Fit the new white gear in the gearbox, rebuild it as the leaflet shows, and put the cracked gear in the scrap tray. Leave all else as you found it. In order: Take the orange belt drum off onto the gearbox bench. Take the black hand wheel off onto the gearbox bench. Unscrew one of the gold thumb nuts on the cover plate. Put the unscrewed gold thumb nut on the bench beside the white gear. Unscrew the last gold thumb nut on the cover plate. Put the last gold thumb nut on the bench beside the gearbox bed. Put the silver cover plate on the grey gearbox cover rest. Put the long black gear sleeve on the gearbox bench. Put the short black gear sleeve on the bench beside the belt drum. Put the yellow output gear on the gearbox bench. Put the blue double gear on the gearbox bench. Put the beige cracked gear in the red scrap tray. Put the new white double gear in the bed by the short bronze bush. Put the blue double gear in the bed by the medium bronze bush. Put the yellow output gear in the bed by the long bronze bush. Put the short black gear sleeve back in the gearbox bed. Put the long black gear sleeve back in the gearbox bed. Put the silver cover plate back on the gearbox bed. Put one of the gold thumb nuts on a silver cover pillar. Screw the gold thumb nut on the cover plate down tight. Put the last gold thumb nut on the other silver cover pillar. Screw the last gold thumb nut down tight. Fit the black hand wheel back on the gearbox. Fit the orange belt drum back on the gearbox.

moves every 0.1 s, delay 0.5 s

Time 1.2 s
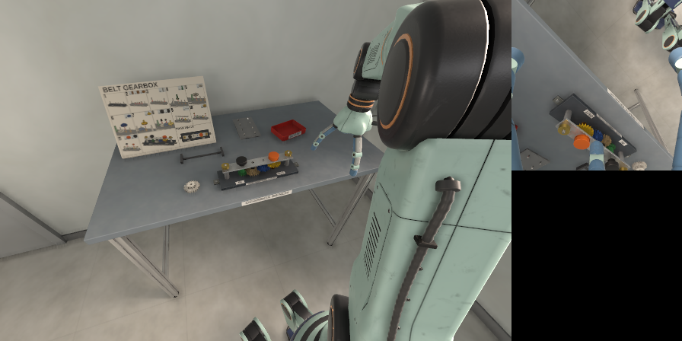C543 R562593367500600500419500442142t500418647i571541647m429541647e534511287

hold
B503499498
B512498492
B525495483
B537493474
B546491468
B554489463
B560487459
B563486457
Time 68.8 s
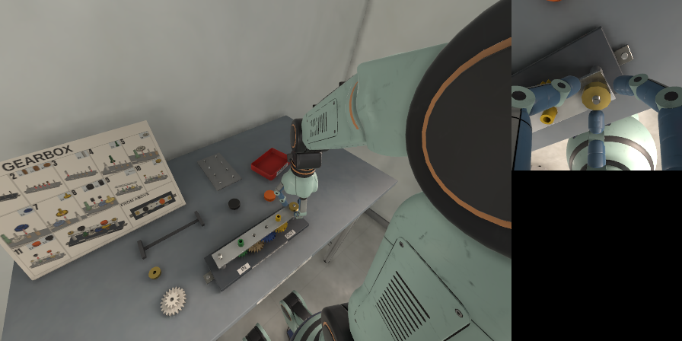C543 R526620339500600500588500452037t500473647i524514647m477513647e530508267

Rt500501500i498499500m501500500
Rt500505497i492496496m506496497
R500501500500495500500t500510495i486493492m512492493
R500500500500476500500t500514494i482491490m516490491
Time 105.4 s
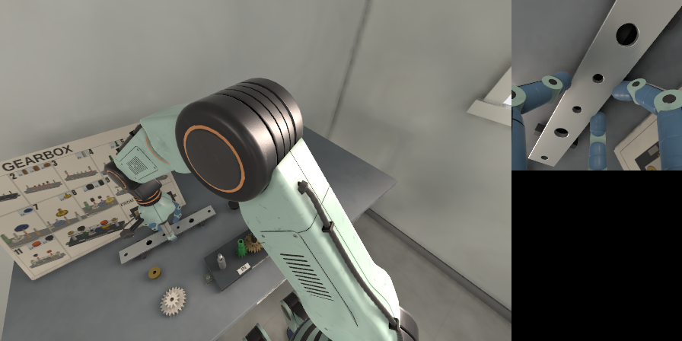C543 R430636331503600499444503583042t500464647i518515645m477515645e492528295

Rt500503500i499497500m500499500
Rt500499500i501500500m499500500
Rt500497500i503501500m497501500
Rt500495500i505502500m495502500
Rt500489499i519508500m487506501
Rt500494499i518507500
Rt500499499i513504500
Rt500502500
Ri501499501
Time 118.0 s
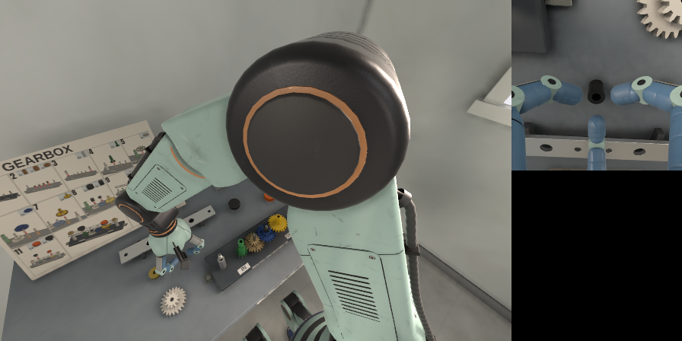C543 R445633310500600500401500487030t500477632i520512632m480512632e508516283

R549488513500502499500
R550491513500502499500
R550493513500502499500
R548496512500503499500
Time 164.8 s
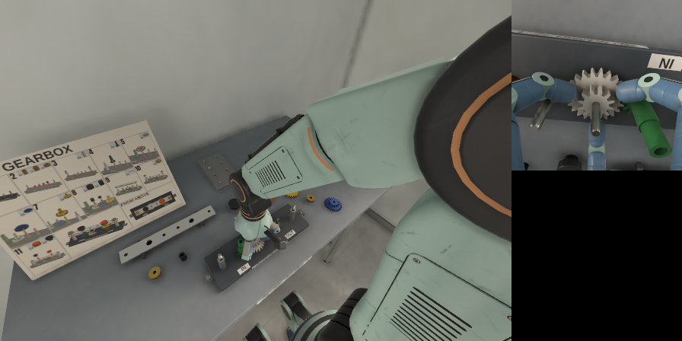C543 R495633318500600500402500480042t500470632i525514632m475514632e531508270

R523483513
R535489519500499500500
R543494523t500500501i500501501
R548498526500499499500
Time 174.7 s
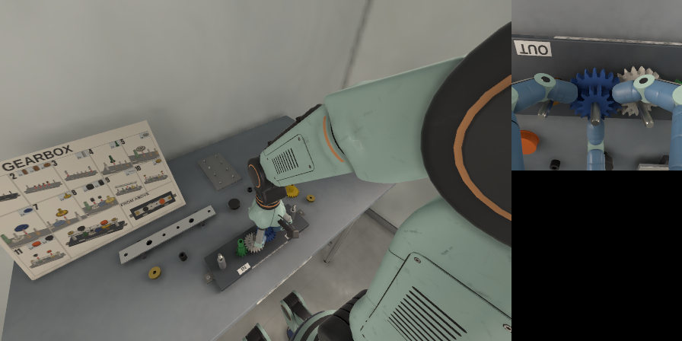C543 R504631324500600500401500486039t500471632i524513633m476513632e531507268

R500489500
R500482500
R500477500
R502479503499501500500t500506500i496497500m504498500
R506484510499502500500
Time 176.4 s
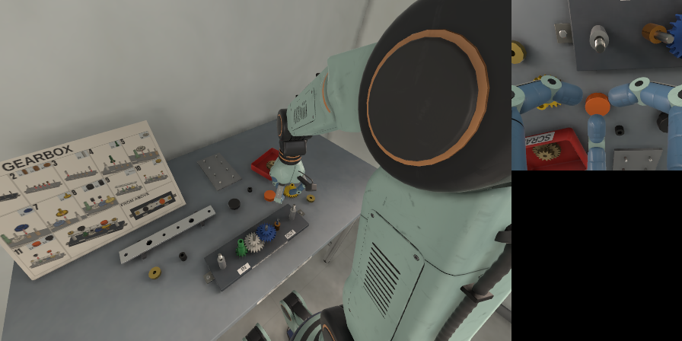C543 R521621352500600499400500496027t500477632i518511632m481511631e528510279

R503507505
R501504501
R500501500
hold
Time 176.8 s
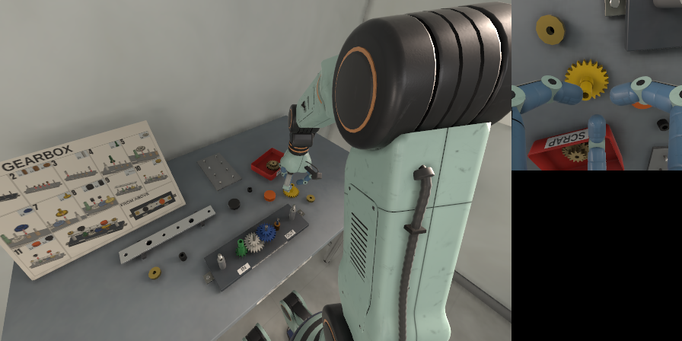C543 R529627367500600499400500500029t500477633i520511632m481511632e528515294

hold
R500507500
R500513500
R500515500500500501500
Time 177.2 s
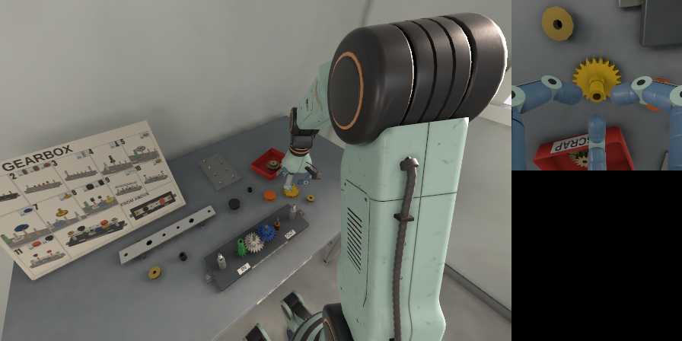C543 R530629369500600499400500502029t500477633i520511632m481511632e529516298

R500512500
R500507500
hold
R500500500
Rt500506500i496498501m504498501
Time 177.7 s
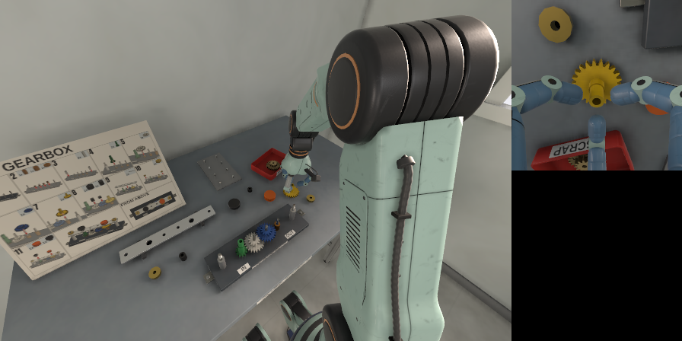C543 R530632369500600499400500502029t500477633i520511632m481511632e529517300

hold
R500501500t500505500i496498500m504497500
Rt500504500i495497500m505497500
Rt500504500i495497500m505497500
Rt500504500i495497500m505497500
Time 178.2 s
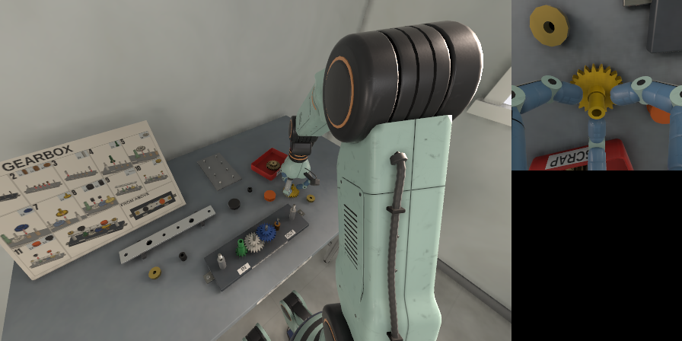C543 R530635369500600499400500502029t500477633i520511632m481511632e529518302

Rt500504500i495497500m505497500
Rt500500499i498499499m502499499
Rt500502497i496498496m504498496
Rt500504496i493496494m507496494
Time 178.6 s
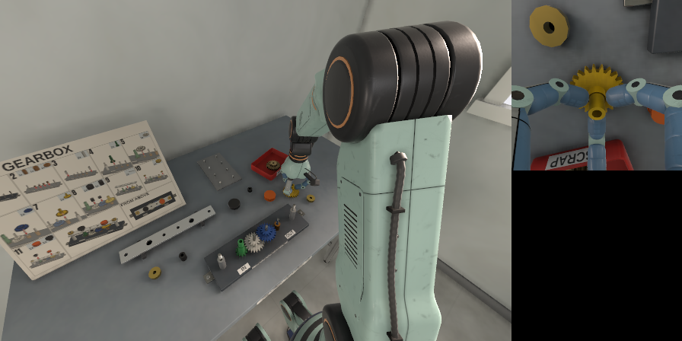C543 R530636369500600500400500502018t500483633i515509633m485508633e529518302

Ri493496494m507496494
hold
Rt500504498m506497496
Ri494497496
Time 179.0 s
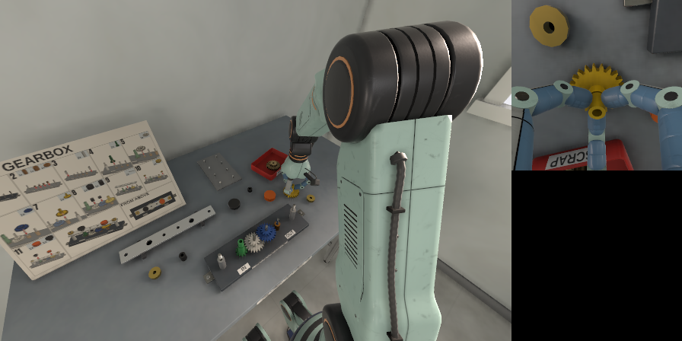C543 R530636369500600500400500502011t500486633i512507634m489507634e529518302

hold
hold
R500498500
R500494500
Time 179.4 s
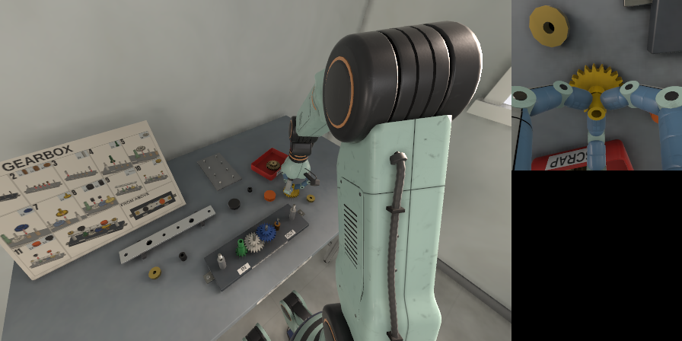C543 R530636369500600500400500502009t500486632i511506632m489506632e529518302

R499485497
R497477493500499500500
R493470484500498500500
R489467475500497500500
R486469466500497500500
R484473462500497500500
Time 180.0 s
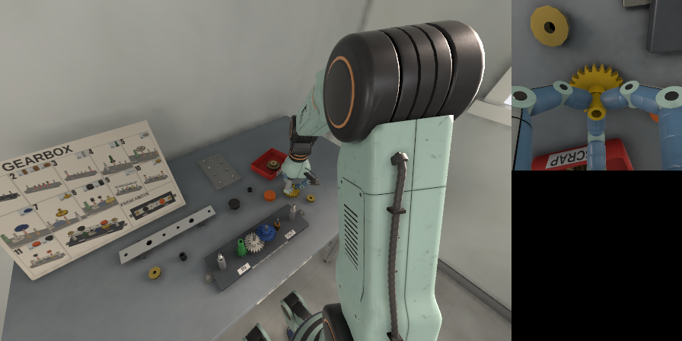C543 R530635369500600499400500502009t500486632i511506632m489506632e529518301

R482478458499497500500
R482485457499497500500
R482493456499497500500
R483501459499497500500
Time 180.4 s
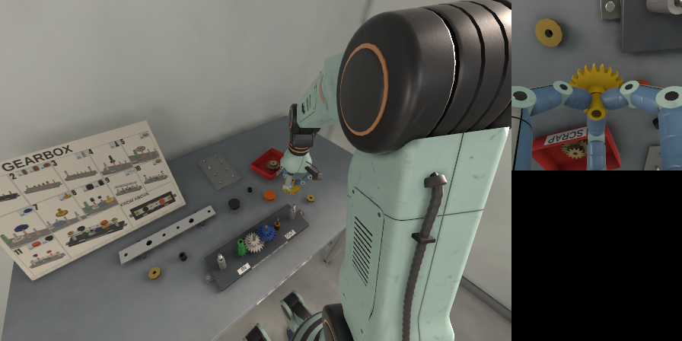C543 R527622362500600500400500499009t500486632i511506632m489506632e528513289

R486510468499497500500
R490517478499497500500
R495517489
R498513496
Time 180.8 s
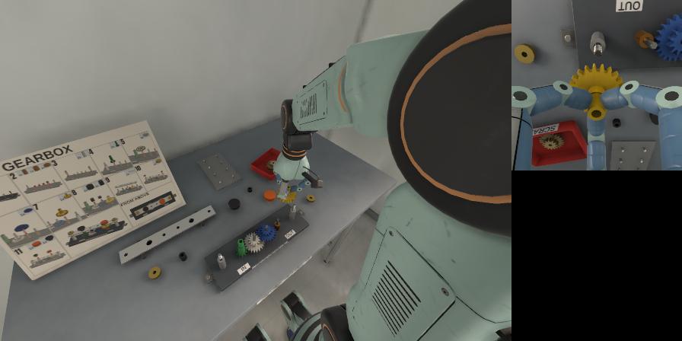C543 R520613345500600501400500495009t500486632i511506632m489506632e530508269

R499507499
hold
hold
Ri494496496
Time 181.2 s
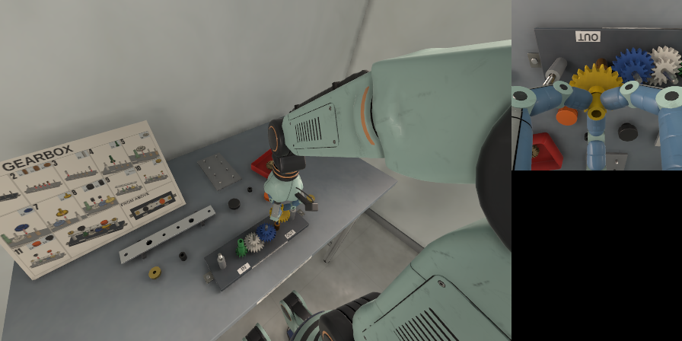C543 R513616331501600501400501490009t500486632i511506632m489506632e533507260

hold
R500500500499499500500
R501501500
R501503500
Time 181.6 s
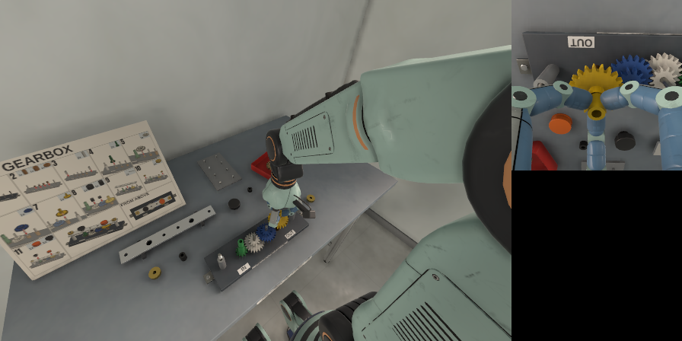C543 R513620330500600500400500490009t500486632i511506632m489506632e533507262

R500505500
R500506500
R500506500
R500505500
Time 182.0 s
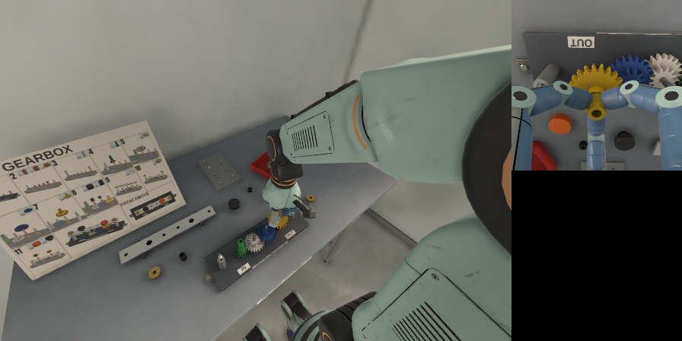C543 R513620330500600499401500490009t500486632i511506632m489506632e533507262

R500505499
R500505499
R500506500
R500506500
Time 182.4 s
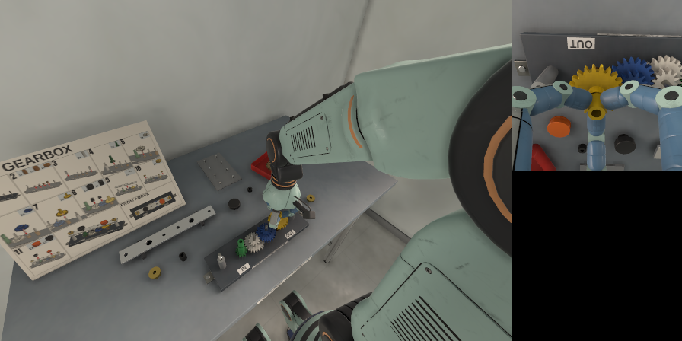C543 R513622330500600499401500489009t500486632i511506632m489506632e532507263

R500505499
R500503499
hold
hold
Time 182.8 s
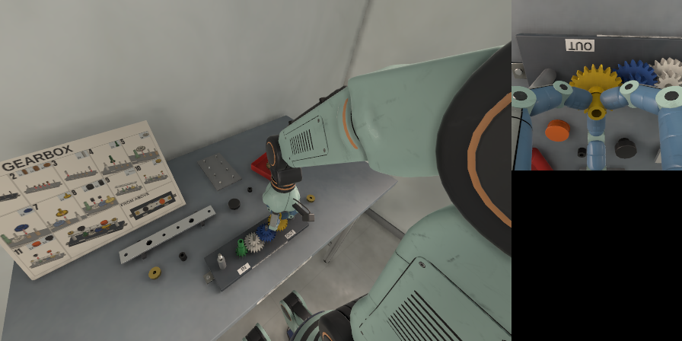C543 R513624330500600499401500489009t500486632i511506632m489506632e532507265

hold
hold
Ri496497497m505498498
Rt500501499i498499499m502499499
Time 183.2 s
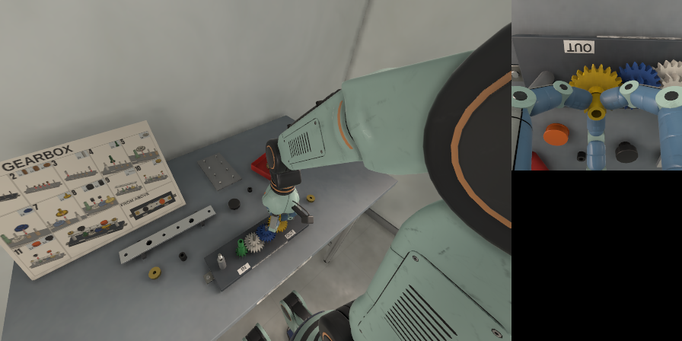C543 R513626330500600499401500489009t500486632i511506632m489506632e531507266

Rt500499500i501501500m499500500
Rt500497500i503502500m497502500
Rt500495500i505502500m496503500
Rt500490501i508504500m492506500
Rt500494500i506504500
Rt500497500m496503500
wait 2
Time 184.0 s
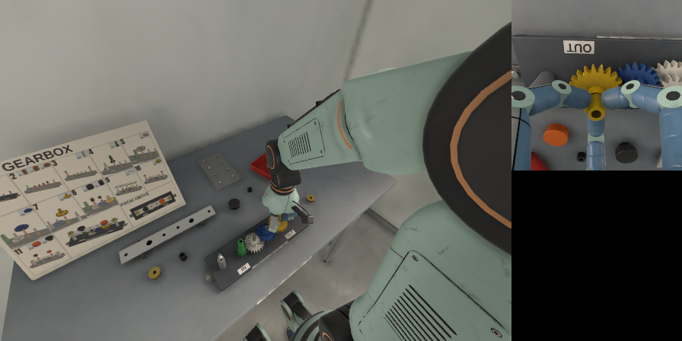C543 R513626330500600499401500489013t500485632i513507632m487506632e531507266

hold
hold
R500499500
R500494500
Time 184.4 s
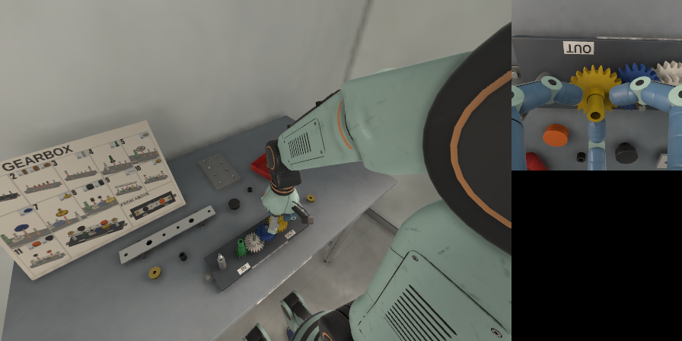C543 R513626330500600499401500489029t500477632i520511632m480512632e531507266

R501489500
R501484500
R499482501
R496486506500501500500
R493491513
R488498523500501500500
R484505532500502500500
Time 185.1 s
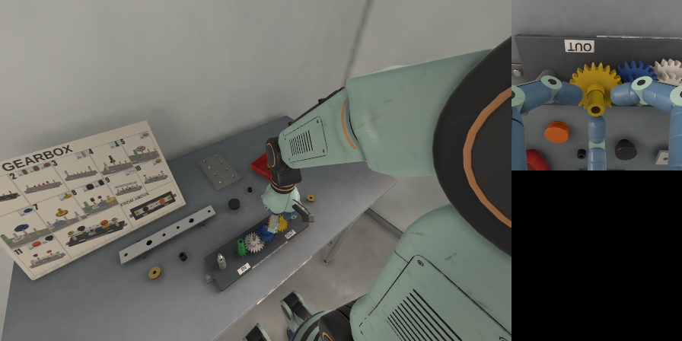C543 R513624330500600499401500489030t500477632i520512632m480512632e532507264

R480510538500502500500
R478514541500502500500
R478517541501502501500
R479518540501502501500
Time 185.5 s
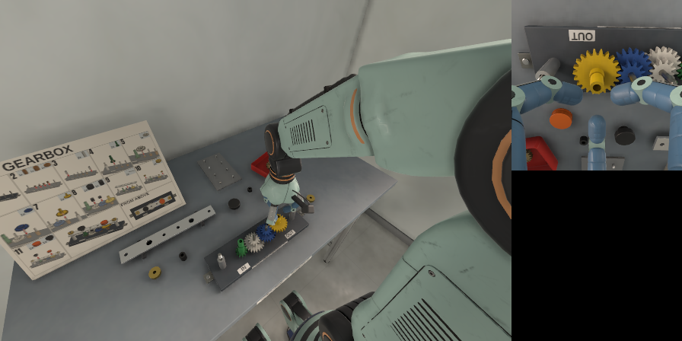C543 R511617333500600499400500490030t500477632i520512632m480512632e532507263

R480519538
R481521536501502501500
R484520529
R488518521
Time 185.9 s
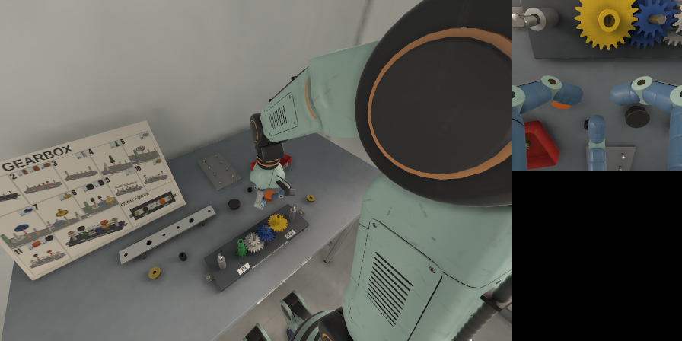C543 R504621348501600498400501493030t500477632i520512632m480512632e526510280

R493514513501501500500
R497511507
hold
hold
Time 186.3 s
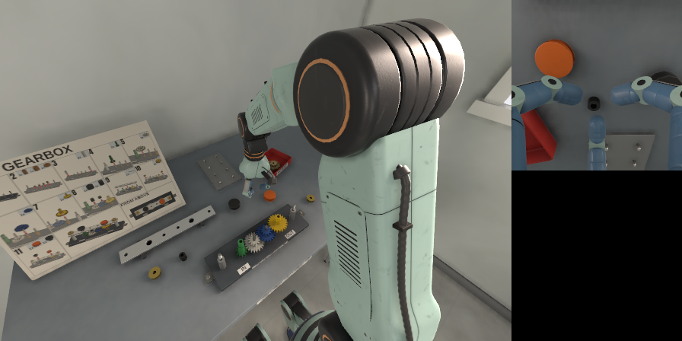C543 R495630365500600499400500495030t500477632i520512632m480512632e520518298

R500500500
hold
R500501500
R500504500
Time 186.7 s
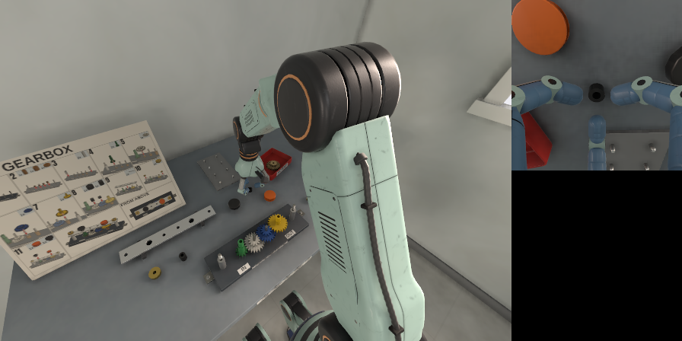C543 R492636371500600499400500497030t500477632i520512632m480512632e517523305

R500508500
R500509500
R500507500
R500504500
hold
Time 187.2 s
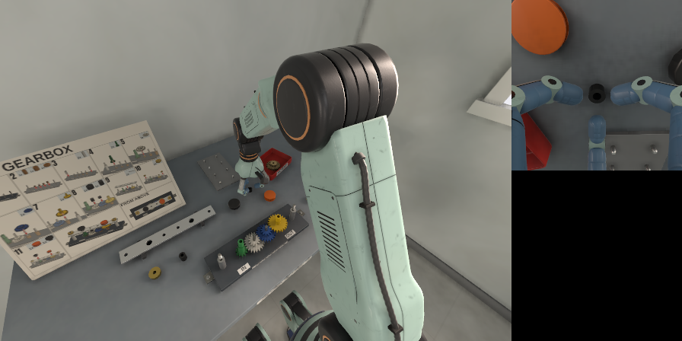C543 R492637372500600500400500497030t500477632i520512632m480512632e517523306

hold
Rt500505500i496498500m504497500
R500501500
Rt500505500
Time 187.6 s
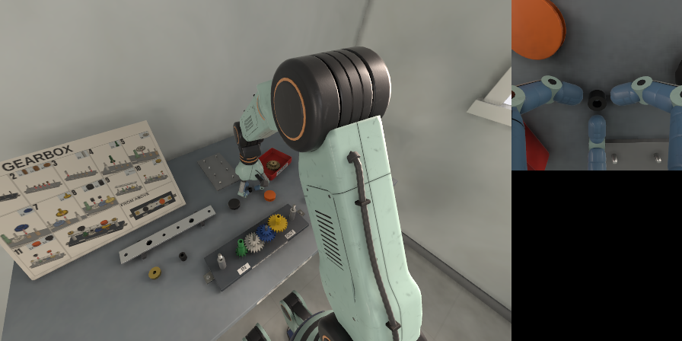C543 R492640372500600500400500497030t500477632i520512632m480512632e516524307

Rt500503500i496498500m504498500
Rt500503500i496498500m504498500
Rt500503500i496498500m504498500
Rt500504500i496497500m504498500
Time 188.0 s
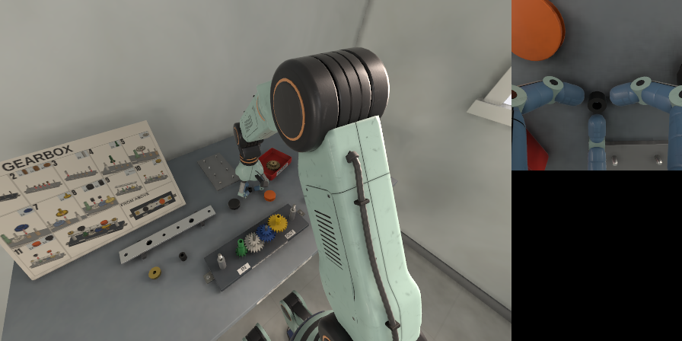C543 R492640372500600500400500497025t500480632i518511632m482511632e516524307

Rt500499500i500499500m501500500
Rt500501498i497498497m503498497
Rt500503497i494497495m506497495
Rt500505497i493496495m506496495
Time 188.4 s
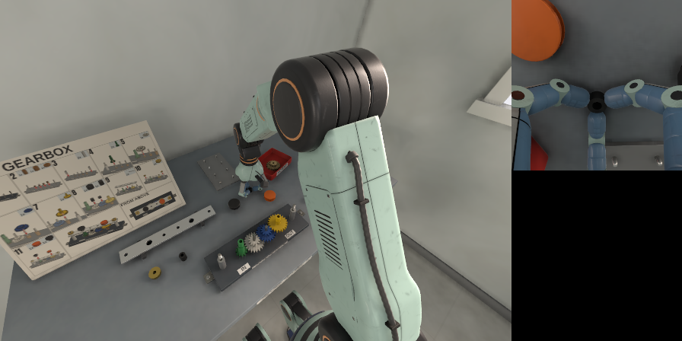C543 R492640372500600500400500497016t500484632i514508632m486508632e516524308

Ri494497496
Ri494497497m505497497
hold
hold
hold
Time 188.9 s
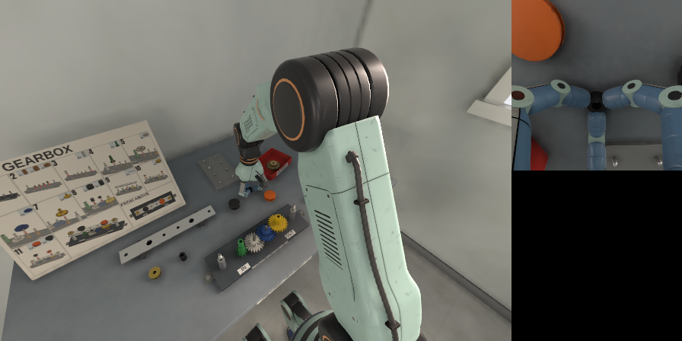C543 R492640372500600500400500497013t500485632i513507632m488507632e516524307

R500497500
R500493499
R502486493
R504479486
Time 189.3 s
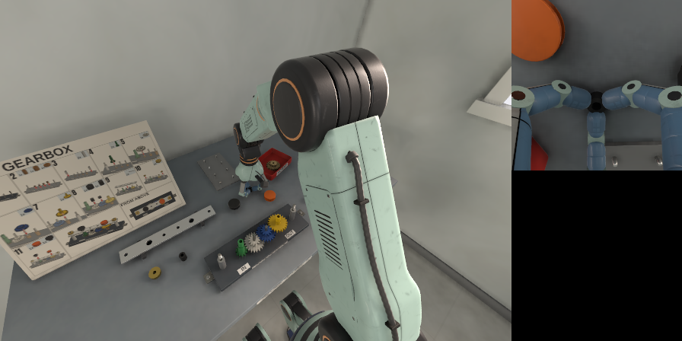C543 R492641372500600500400500497012t500485632i512507632m488506631e516524307

R507474474
R509474464
R511477458
R512480455
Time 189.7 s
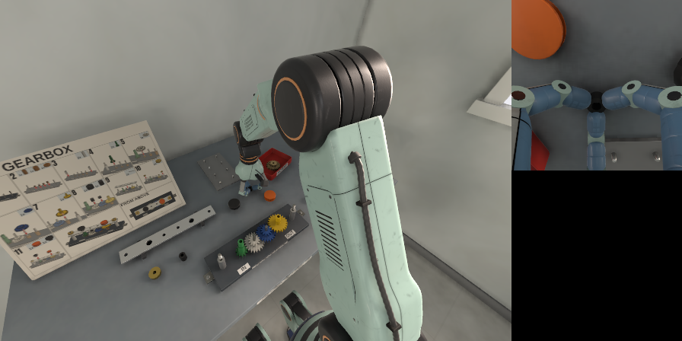C543 R492638371500600500400500497012t500485632i512507632m488506631e516524307

R513483453
R513485452499500499500
R513488454
R512492458
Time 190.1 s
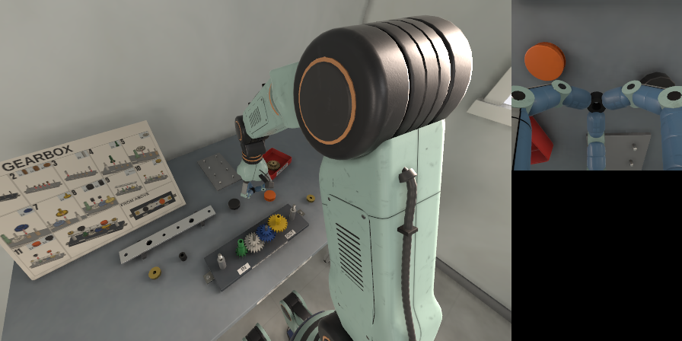C543 R495628359500600500400500497012t500485632i512507632m488506631e520516295

R510498465
R507503474
R504507484
R501508493
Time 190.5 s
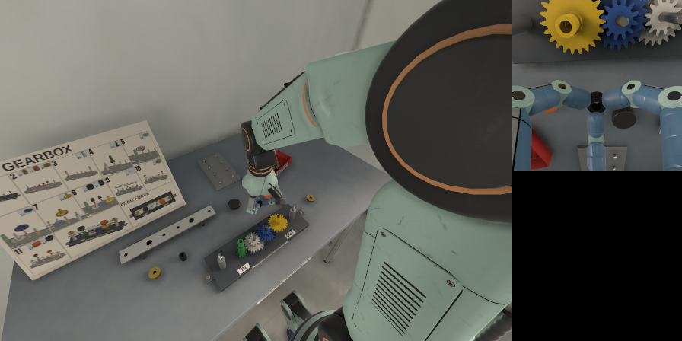C543 R500621339500600500400500497012t500485632i512507632m488506631e528509275

R500505499
R500502500499500500500
hold
Ri495496496m506498497
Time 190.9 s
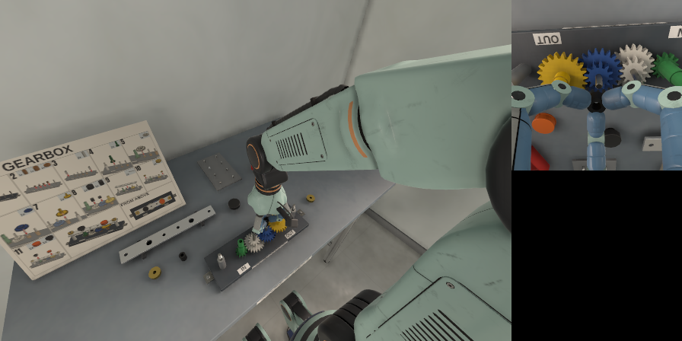C543 R504620325500600500400500497012t500485632i512507632m488506631e534507262

hold
hold
R500501501499500499500
R500503501
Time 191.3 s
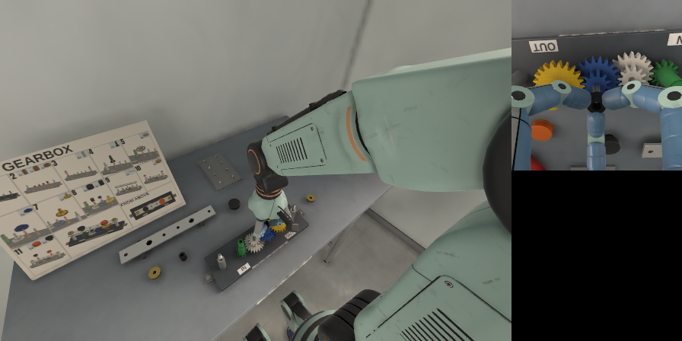C543 R504622324501600499400500497012t500485632i512507632m488506631e534507262

R500505500
R500505500
R500505500
R500505500
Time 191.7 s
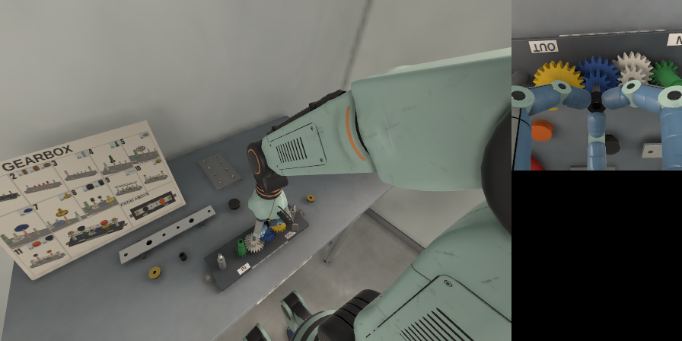C543 R504622324501600499400501497012t500485632i513507632m488507631e534507262

R500505500
R500505500
R500505500
R500504500
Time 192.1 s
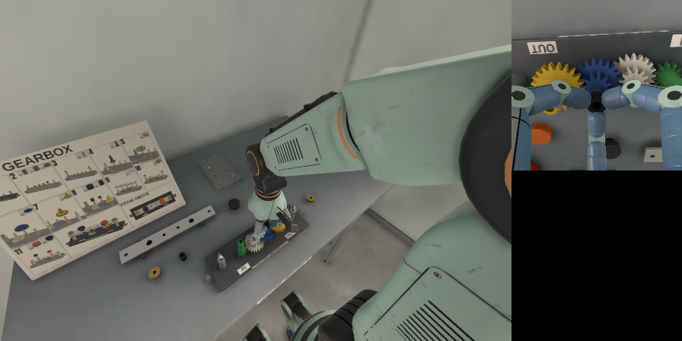C543 R504624324501600498400501497012t500485632i513507632m488507631e533507264

R500504500
R500505500i494497496m504497498
R500505500
hold
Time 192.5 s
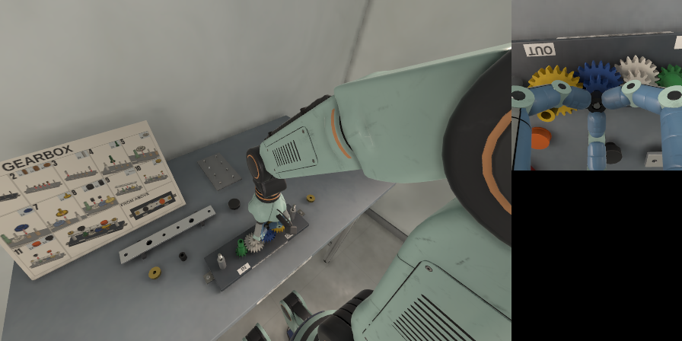C543 R504626324501600498400501497012t500485632i513507632m488507631e533507266

hold
hold
Rt500502499i497498498m503499499
Rt500499500i499500500m501500500
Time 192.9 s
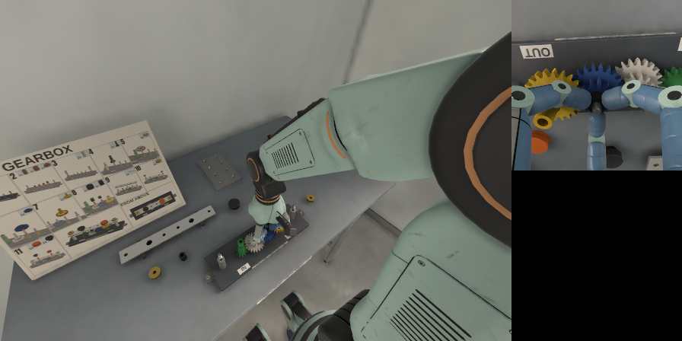C543 R504628324501600498400501497012t500485632i513507632m488507632e532507267

Rt500498500i502501500m498501500
Rt500496500i504502500m496502500
Rt500493500i506504500m493504500
Rm494504500
hold
